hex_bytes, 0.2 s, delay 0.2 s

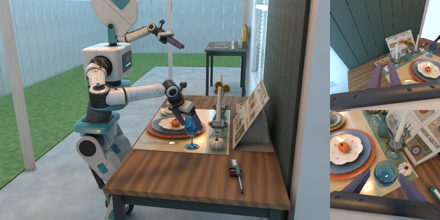R 114 559 1484, 39 82 42, 72 1 -69, 98. L 99 269 2184, 72 43 -55, -60 0 -80, 20. Base. Camera 679, -1 31 95, 100 3 0

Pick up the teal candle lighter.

79185C6EF7A782C8413BB800800800800800800D7B800800800
